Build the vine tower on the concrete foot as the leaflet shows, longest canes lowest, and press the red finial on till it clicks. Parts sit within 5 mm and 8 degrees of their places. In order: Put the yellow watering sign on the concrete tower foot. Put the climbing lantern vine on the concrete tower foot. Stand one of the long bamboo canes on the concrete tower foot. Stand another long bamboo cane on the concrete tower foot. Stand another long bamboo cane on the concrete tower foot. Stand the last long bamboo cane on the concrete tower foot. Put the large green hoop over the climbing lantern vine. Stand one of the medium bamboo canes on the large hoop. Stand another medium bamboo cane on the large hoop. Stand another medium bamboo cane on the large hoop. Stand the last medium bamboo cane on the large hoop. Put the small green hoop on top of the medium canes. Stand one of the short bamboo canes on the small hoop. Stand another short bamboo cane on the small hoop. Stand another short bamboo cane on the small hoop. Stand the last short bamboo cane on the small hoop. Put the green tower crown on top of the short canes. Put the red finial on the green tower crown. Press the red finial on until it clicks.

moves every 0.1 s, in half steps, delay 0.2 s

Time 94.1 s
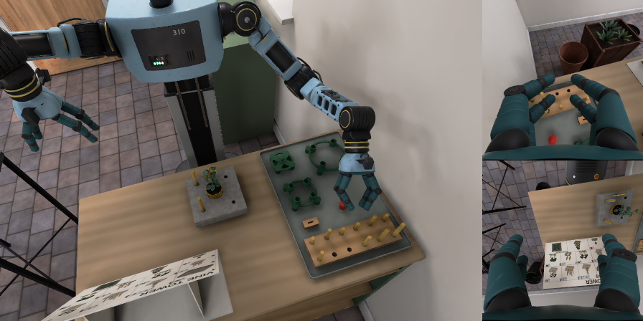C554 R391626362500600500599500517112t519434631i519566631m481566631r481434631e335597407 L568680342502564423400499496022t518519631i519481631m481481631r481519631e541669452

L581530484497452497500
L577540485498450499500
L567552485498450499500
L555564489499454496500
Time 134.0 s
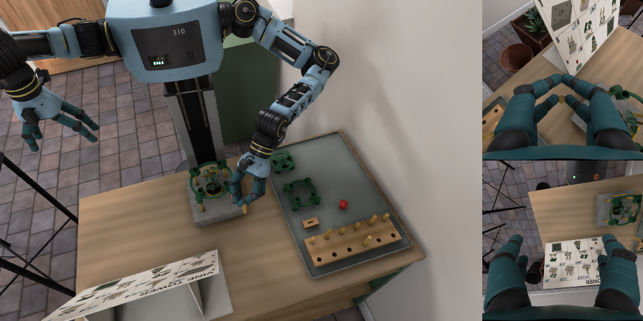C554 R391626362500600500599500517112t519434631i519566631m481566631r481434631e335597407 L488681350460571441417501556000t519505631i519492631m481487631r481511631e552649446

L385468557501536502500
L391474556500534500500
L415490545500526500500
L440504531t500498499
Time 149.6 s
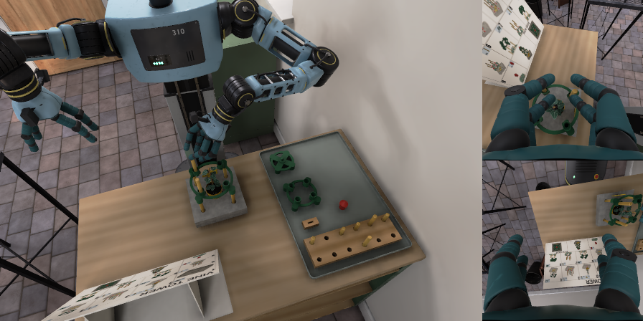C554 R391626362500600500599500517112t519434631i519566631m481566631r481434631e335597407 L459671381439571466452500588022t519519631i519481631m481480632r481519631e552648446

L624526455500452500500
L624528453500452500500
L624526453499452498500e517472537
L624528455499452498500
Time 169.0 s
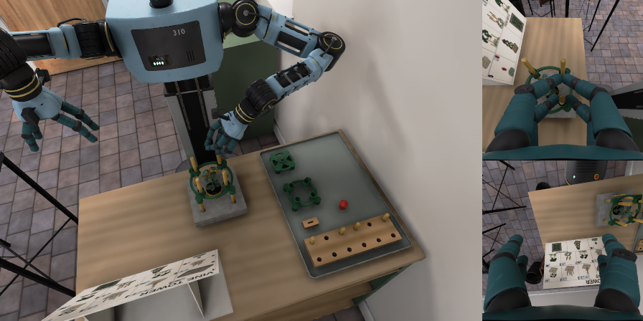C554 R391626362500600500599500517112t519434631i519566631m481566631r481434631e335597407 L469678392433571480471500596000t519506630i519493631m481488631r481512631e558645458

L499514502
hold
hold
L501498502m500506498
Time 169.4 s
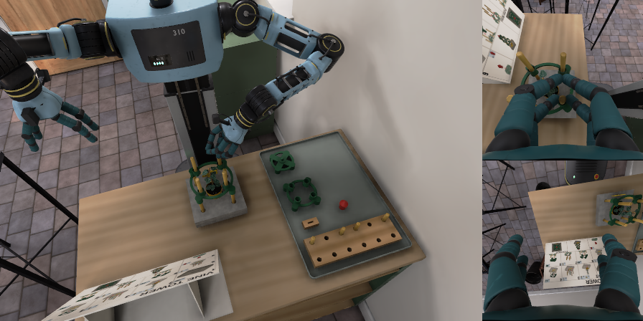C554 R391626362500600500599500517112t519434631i519566631m481566631r481434631e335597407 L469682391433571480471499596000t519506630i519493631m481488631r481512631e557647459

Lt500502500i500499499m500503499r500497499
L501496502t500508501i500493500m500497500r500503500
Lt500512501i500489501m500493500r500506500
Li500489501m500493500r500507500
L499496502i500494500m500496500r500504500
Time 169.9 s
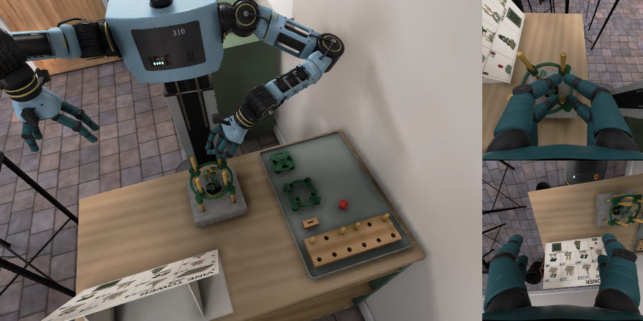C554 R391626362500600500599500517112t519434631i519566631m481566631r481434631e335597407 L469682392433572480471499596005t519511631i519490630m481487631r481514631e558647459

L499480502t500514500i500486500m500487500r500514500
L502462501t500524500i500476500m500476500r500524500
L514454498499500498500t500533500i500466500m500466500r500534500
L532462497502500493500t500537499i500461499m500461499r500538499
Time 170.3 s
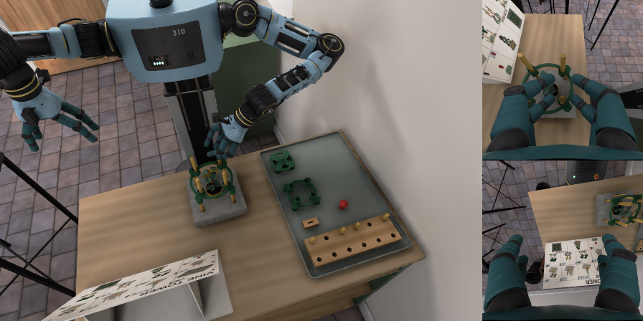C554 R391626362500600500599500517112t519434631i519566631m481566631r481434631e335597407 L469680392433572480471499596031t519524632i519477631m481477631r481523631e558646459

L562486491504500486500t500525499i500471499r500529499
L590512489508500477500t500515499
L608536484508500471500m500493499r500507499
L616550484509500466500
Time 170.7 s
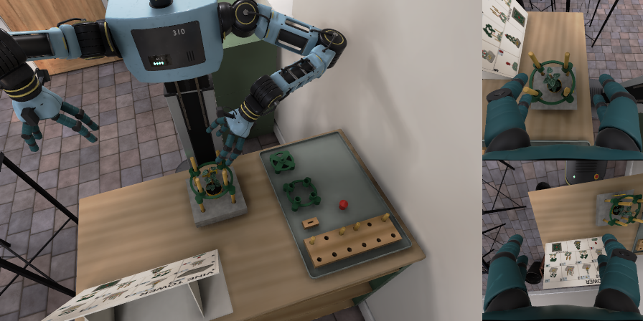C554 R391626362500600500599500517112t519434631i519566631m481566631r481434631e335597407 L476675390437575481471499596109t519563631i519438632m481438632r481562632e559643459

L614558484511500466500i500499500
L614560484511500464500
L614562484511500464500
L614562484510500462500
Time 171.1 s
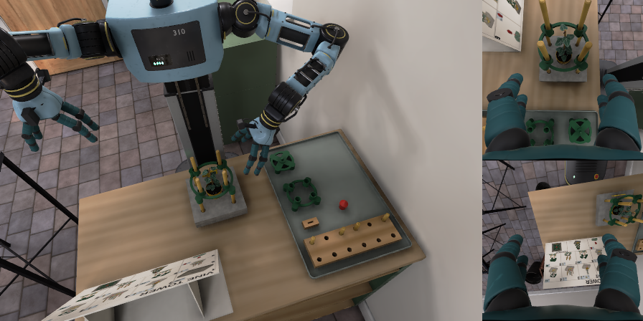C554 R391626362500600500599500517112t519434631i519566631m481566631r481434631e335597407 L496684387452586486471499596112t519567631i519434631m481434631r481566631e560640462

L612564485511500464500
L612566485510500462500
L608572484510500462500
L604576485510500462500
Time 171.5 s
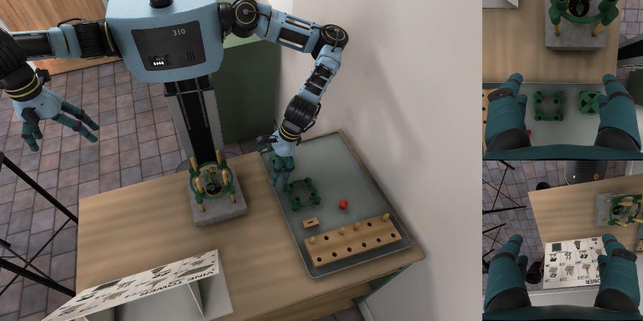C554 R391626362500600500599500517112t519434631i519566631m481566631r481434631e335597407 L516695384470595491471499596112t519567631i519434631m481434631r481566631e560640461

L594586486511500464500e486520471
L582592489509500466500
L556586493505500474500
L531572498503500482500
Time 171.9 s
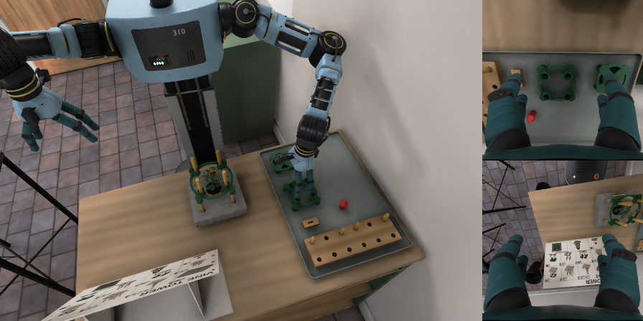C554 R391626362500600500599500517112t519434631i519566631m481566631r481434631e335597407 L534709381490600498471499596112t519567631i519434631m481434631r481566631e558644457

L511546501
L503522503
hold
hold
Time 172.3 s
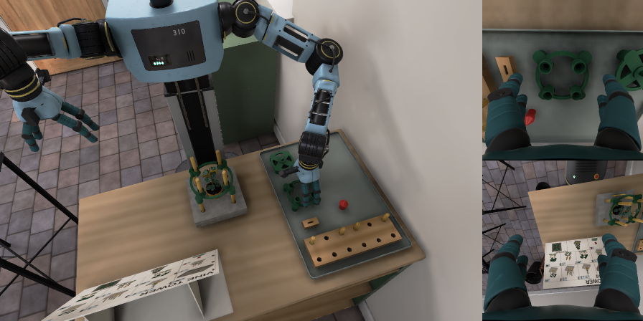C554 R391626362500600500599500517112t519434631i519566631m481566631r481434631e335597407 L540720381500600501471499596112t519567631i519434631m481434631r481566631e556647454

L499512502
L497528503
L497542503
L497546503
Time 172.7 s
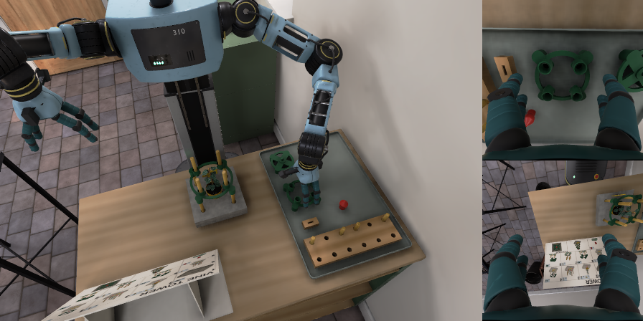C554 R391626362500600500599500517112t519434631i519566631m481566631r481434631e335597407 L540721381500600500471500596112t519567631i519434631m481434631r481566631e555648454

L498544501
L499536502
L499524502
hold
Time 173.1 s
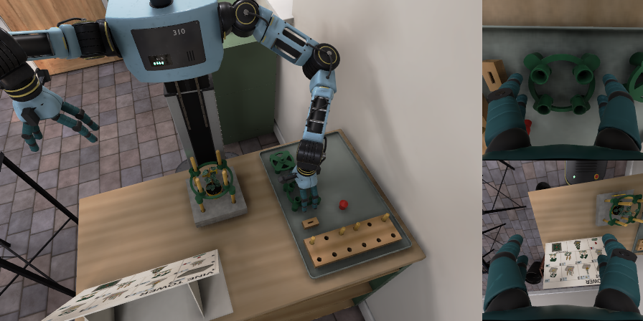C554 R391626362500600500599500517112t519434631i519566631m481566631r481434631e335597407 L540729381500600501471500596112t519567631i519434631m481434631r481566631e554651453

hold
Lt500495500i500505500m500505500r500495500
hold
Li500505500m500505500r500495500
Lt500496500i500505500m500505500r500495500
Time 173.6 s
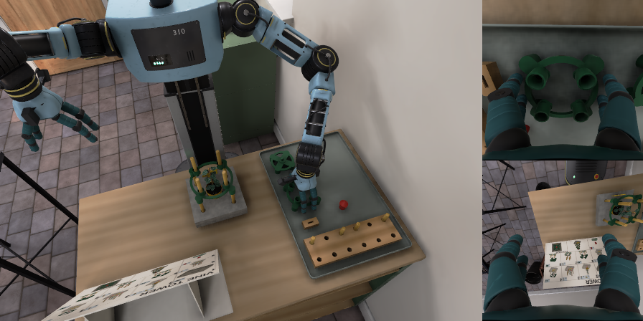C554 R391626362500600500599500517112t519434631i519566631m481566631r481434631e335597407 L539732381500600500471500596112t519565631i519435631m481434631r481565631e553652452

Lt500496500i500505500m500505500r500495500
Lt500496500i500505500m500505500r500495500
Lt500496500i500505500m500505500r500496500
Lt500496500i500499500m500499500r500501500
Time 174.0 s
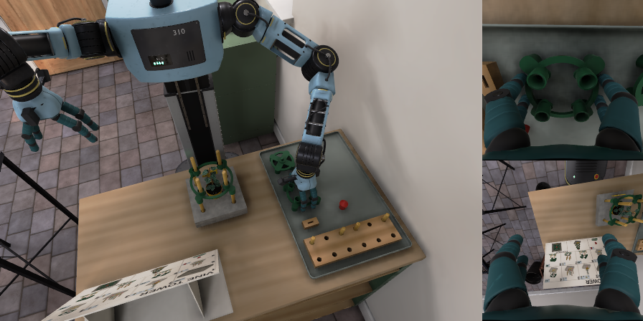C554 R391626362500600500599500517112t519434631i519566631m481566631r481434631e335597407 L539732381500600500471500596102t519559631i519441631m481441631r481558631e553652452

Lt500498500i500504501m500505501r500495501
Lt500495501i500511502m500512502r500488502
Lt500491502i500520503m500520503r500482503
Li500518502m500518502r500483502
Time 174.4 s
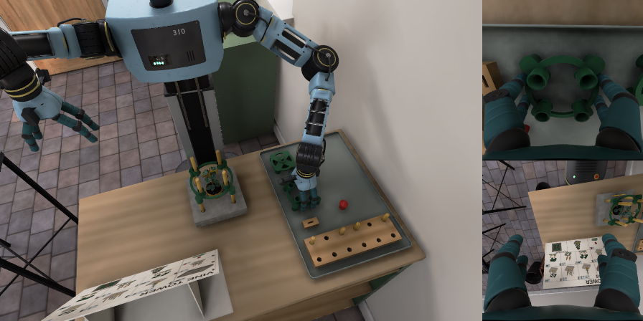C554 R391626362500600500599500517112t519434631i519566631m481566631r481434631e335597407 L539732381500600500471500596097t519556631i519443631m481442631r481557631e553652452

Lt500491502i500516502
Lm500516502
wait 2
L498472501
L494442502
L482406501
L463388502
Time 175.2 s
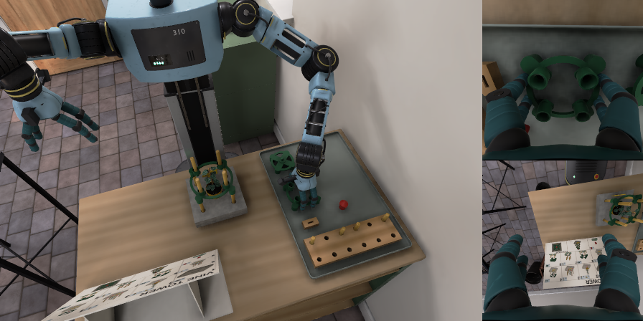C554 R391626362500600500599500517112t519434631i519566631m481566631r481434631e335597407 L539731381500600500471500596094t519556632i519445632m481445632r481556631e553652452

L444380501
L427382500e503474482
L411390500e495482468
L400400499e488488458
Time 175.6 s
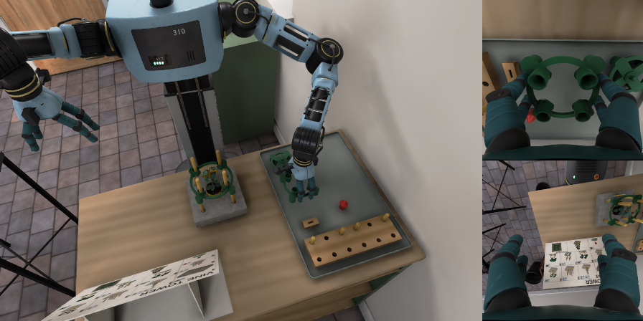C554 R391626362500600500599500517112t519434631i519566631m481566631r481434631e335597407 L534713381500600500471501596093t519555632i519446632m481445631r481557631e556647454

L392410499i500512501r500482502
L385416499
L380422501
L378428501
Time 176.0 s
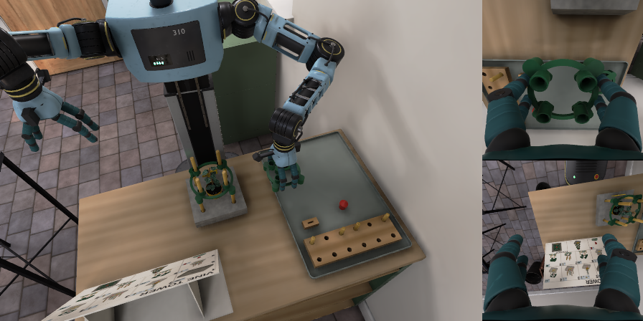C554 R391626362500600500599500517112t519434631i519566631m481566631r481434631e335597407 L518696380501600500471501596090t519553632i519448632m481444631r481557631e555644448

L375432500e452480418
L375434500e454454417
L373438500e449438417
L373444500e440436419
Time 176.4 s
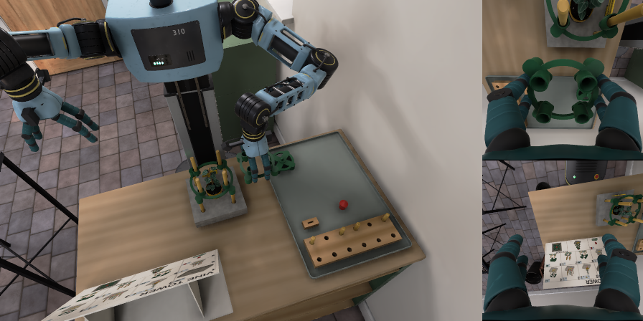C554 R391626362500600500599500517112t519434631i519566631m481566631r481434631e335597407 L498683380500600500471500596090t519553632i519448632m481444631r481557631e548644436

L378460501e434450429
L388480500e431466438
L417506501e447494461
L449526502
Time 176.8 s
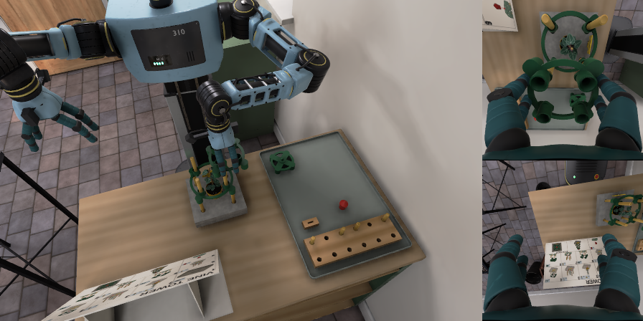C554 R391626362500600500599500517112t519434631i519566631m481566631r481434631e335597407 L476673380501600500471500596090t519553632i519448632m481444631r481557631e538634421

L478526502
hold
hold
Lt499494501i501511501m501517502r501481503
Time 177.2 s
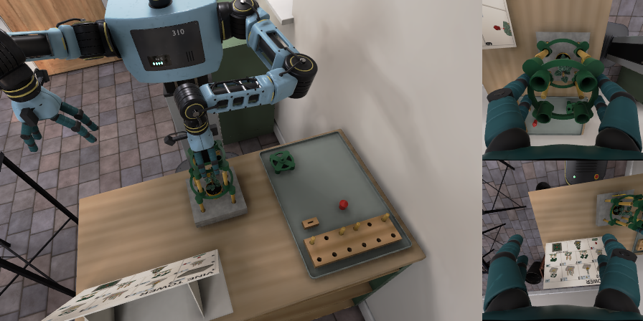C554 R390626362500600500599500517112t519434631i519566631m481566631r481434631e335597407 L464676380501600501471500596090t519553632i519448632m481444631r481557631e530633416

hold
hold
L498500501497502503500
L495504497497502505500
L496514499497502505500
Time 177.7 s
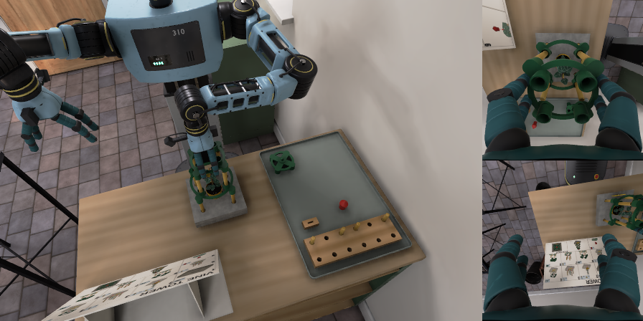C554 R391626362500600500599500517112t519434631i519566631m481566631r481434631e335597407 L464676380500600500471500596090t519554632i519448632m481444631r481557631e530634416

L498524501499500504500
L501532502
L501532502
L501522502498500501500
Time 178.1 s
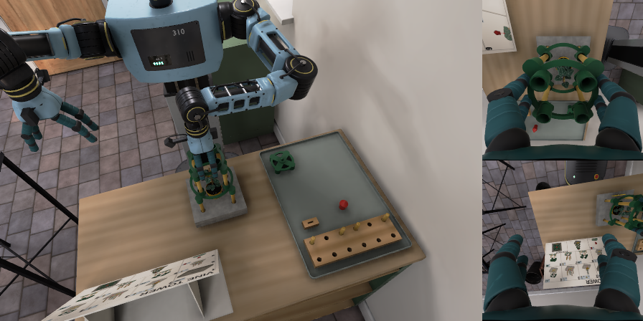C554 R391626362500600500599500517112t519434631i519566631m481566631r481434631e335597407 L463679379498600499472500596090t519554632i519448632m481444631r481557631e530635417

hold
L501502504
hold
hold
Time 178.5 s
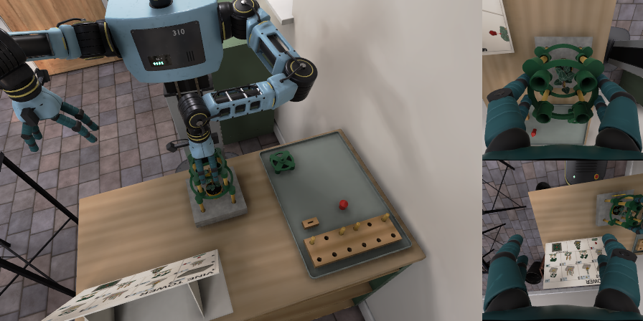C554 R391626362500600500599500517112t519434631i519566631m481566631r481434631e335597407 L463683379497600499472501596090t519554632i519448632m481444631r481557631e531637417

hold
Lt499495501i501508501m501513502r501485502
Lt500498500i500503500m500504501r500495501
Lt500501500i500499500m500499500r500501500
Lt500503500i500497500m500497500r500503500
Lt500505500i500495500m500495500r500505500
Lt500509500i500490500m500492500r500507500
